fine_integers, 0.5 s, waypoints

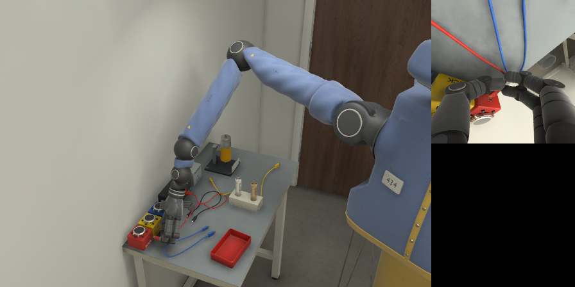R 568 -654 33, 45 16 -88, 28 91 31, 0, tips 0 -8 158, 15 10 159, -15 8 160. Base. Camera 1133 431 1243, -50 -67 -54, -79 61 -2
56814,-65392,3252,4812,26479,3418,0,0,-775,15838,1517,1043,15892,-1517,761,16024,0,0,0

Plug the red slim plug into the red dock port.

57034,-65412,3827,4807,26470,3405,0,0,-604,15687,1517,1036,15898,-1517,528,15922,1,0,0
